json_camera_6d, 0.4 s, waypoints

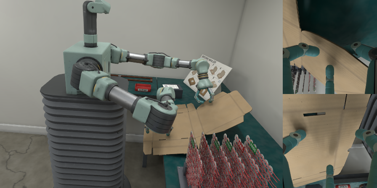R 93 187 1139, -10 76 64, -81 -44 39, 109, tips 0 -61 147, 55 32 147, -55 32 147. L 410 55 1281, 15 99 -6, 73 -7 68, 44, tips 0 30 133, 26 -15 132, -25 -15 132. Base. Camera 661, 7 -91 -41
{"right": {"position": [0.093, 0.187, 1.139], "rotation": [-0.577, 0.480, -0.661, -0.810, -0.436, 0.391], "gripper": 0.109, "thumb": [0.000, -0.061, 0.147], "index": [0.055, 0.032, 0.147], "middle": [-0.055, 0.032, 0.147]}, "left": {"position": [0.410, 0.055, 1.281], "rotation": [-0.671, 0.147, 0.727, 0.726, -0.067, 0.684], "gripper": 0.044, "thumb": [0.000, 0.030, 0.133], "index": [0.026, -0.015, 0.132], "middle": [-0.025, -0.015, 0.132]}, "base": [0.000, 0.000, 0.000]}

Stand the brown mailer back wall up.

{"right": {"position": [0.090, 0.196, 1.141], "rotation": [-0.583, 0.524, -0.621, -0.800, -0.501, 0.330], "gripper": 0.113, "thumb": [0.000, -0.066, 0.148], "index": [0.055, 0.032, 0.147], "middle": [-0.055, 0.032, 0.147]}, "left": {"position": [0.358, -0.013, 1.264], "rotation": [-0.447, -0.029, 0.894, 0.889, -0.127, 0.440], "gripper": 0.042, "thumb": [0.000, 0.028, 0.131], "index": [0.026, -0.015, 0.132], "middle": [-0.026, -0.015, 0.132]}, "base": [0.000, 0.000, 0.000]}
